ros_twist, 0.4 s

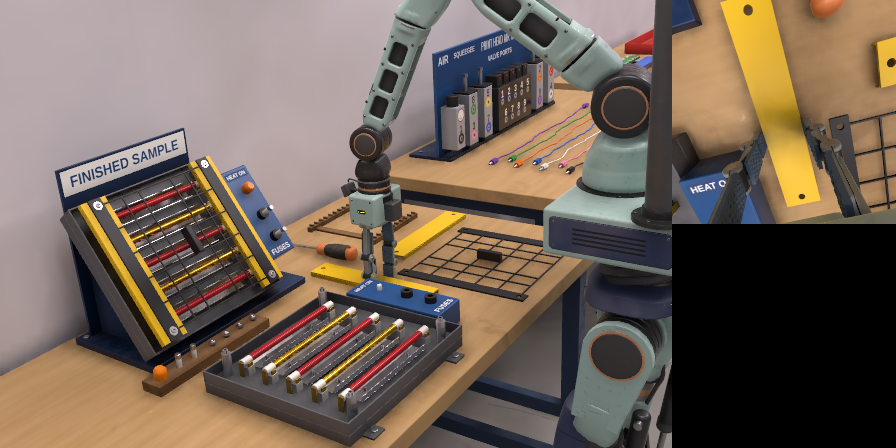R 455 138 24, 0 0 -100, 2 -100 0, 51. Base. Camera -433 1346 714, 59 -72 -36, -79 -61 -8

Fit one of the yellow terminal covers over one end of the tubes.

twist: {linear: {x: -0.033, y: -0.018, z: 0.069}, angular: {x: 0.00, y: 0.00, z: 0.00}}
gripper: {position: 0.046}
cmd_vel: {linear: {x: 0.000, y: 0.000}, angular: {z: 0.000}}
